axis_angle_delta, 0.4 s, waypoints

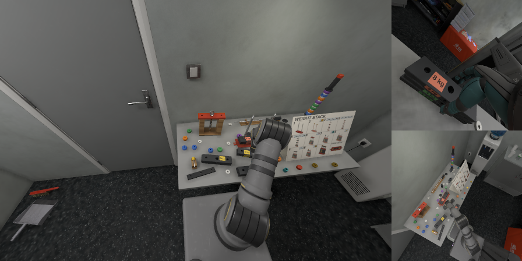R 324 -242 53, 0 0 -100, -99 11 0, 66, tips 12 0 104, 18 79 106, 4 80 105. Base. Camera 17 149 789, 66 -8 -75, -12 -99 0

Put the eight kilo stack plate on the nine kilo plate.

position: 0.0 0.0 -1.2; rotation: -0.04 -0.17 0.98 0.1; gripper: 5.2; thumb: 0.0 0.8 0.0; index: 0.0 -0.6 0.0; middle: 0.0 -0.8 0.0
